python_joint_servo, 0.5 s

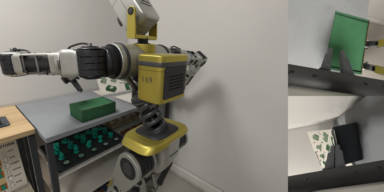R joints 88 93 -142 80 -95 -44 98, 404 -629 882, 97 -13 -18, -19 -3 -98, 0. L joints 86 34 -88 85 -73 67 -44, 503 55 961, -1 -50 -87, -100 1 0, 19. Torso joints 410. Base. Camera -428 494 1217, 65 -71 -29, -73 -68 3
right.servo_j([1.531, 1.630, -2.483, 1.388, -1.652, -0.766, 1.714])
right.gripper.move(0.000)
left.servo_j([1.498, 0.586, -1.537, 1.480, -1.278, 1.165, -0.765])
left.gripper.move(0.019)
torso.move(0.410)
base.move(0.000, 0.000, 0.000)

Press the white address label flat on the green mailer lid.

right.servo_j([1.414, 1.756, -2.200, 1.494, -1.766, -0.628, 1.745])
left.servo_j([1.500, 0.586, -1.536, 1.479, -1.276, 1.167, -0.764])
torso.move(0.409)
